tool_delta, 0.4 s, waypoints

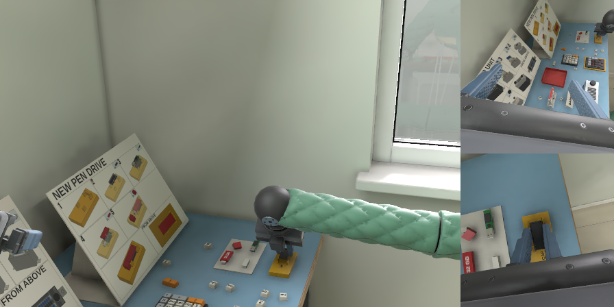R 118 687 1144, 17 84 51, 95 0 -32, 19. L -299 286 556, -9 50 86, 93 35 -11, 110. Camera 727, -1 35 94, 100 3 0

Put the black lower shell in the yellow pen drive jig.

R494501508500500500492 L500500500500500500500
